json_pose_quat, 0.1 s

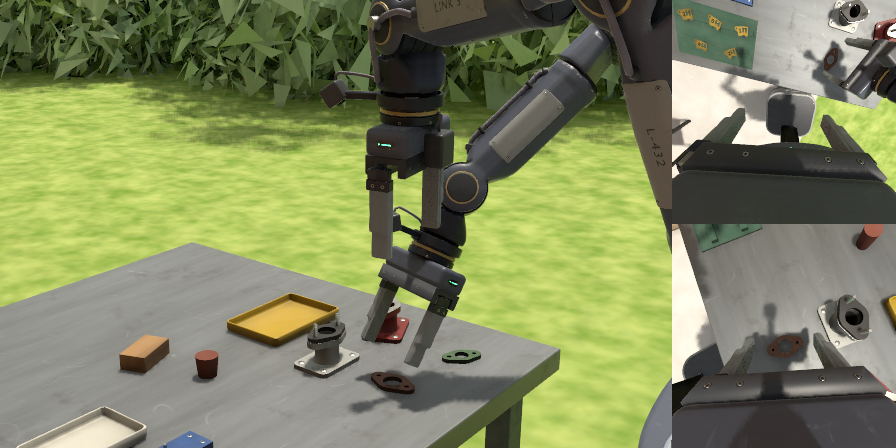R 523 -43 880, 22 45 -87, 90 -43 0, 84. L 434 100 1092, 0 0 -100, 0 -100 0, 110. Camera 10 985 1411, 48 -82 -30, -87 -50 0
{"right": {"position": [0.523, -0.043, 0.880], "rotation": [0.137, -0.816, -0.517, -0.219], "gripper": 0.084}, "left": {"position": [0.434, 0.100, 1.092], "rotation": [0.000, -1.000, 0.000, 0.001], "gripper": 0.110}}

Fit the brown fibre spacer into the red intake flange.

{"right": {"position": [0.522, -0.044, 0.862], "rotation": [0.154, -0.776, -0.576, -0.208]}}
